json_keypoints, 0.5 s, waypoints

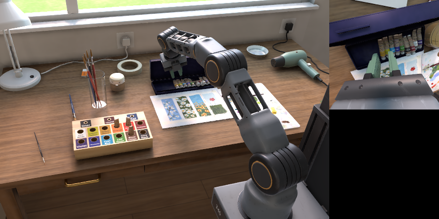R 144 -637 80, -25 -25 -94, -97 5 24, 22. Base. Camera 524 496 794, -23 -76 -61, -96 27 3
{"arm": {"points": [174.0, -606.6, 192.5, 164.6, -637.7, 75.1, 123.7, -635.5, 85.3]}, "base": [0.0, 0.0, 0.000]}

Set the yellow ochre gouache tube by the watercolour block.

{"arm": {"points": [195.1, -617.9, 131.4, 164.8, -646.6, 16.9, 126.3, -644.5, 34.3]}}
